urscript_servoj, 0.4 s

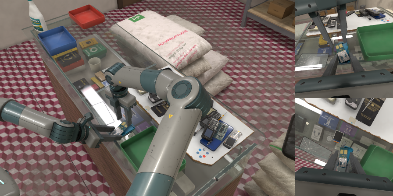R joints 115 22 -120 92 -66 71 90, 636 -109 46, 0 -1 -100, -50 -87 1, 47. L joints 89 24 -99 126 -143 62 73, 581 -80 17, 54 -52 -66, -69 -73 0, 46. Torso joints 682. Camera -62 -363 934, 68 14 -72, 17 -99 -4
servoj([2.0120, 0.3800, -2.0960, 1.6128, -1.1567, 1.2359, 1.5724]) # right
rq_move(162) # right
servoj([1.5508, 0.4253, -1.7235, 2.1957, -2.4907, 1.0835, 1.2772]) # left
rq_move(163) # left
set_torso([0.682])

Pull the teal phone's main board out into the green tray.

servoj([1.9679, 0.4168, -2.0974, 1.6570, -1.2221, 1.1430, 1.5536]) # right
servoj([1.5471, 0.4248, -1.7289, 2.1898, -2.4852, 1.0798, 1.2731]) # left
rq_move(183) # left
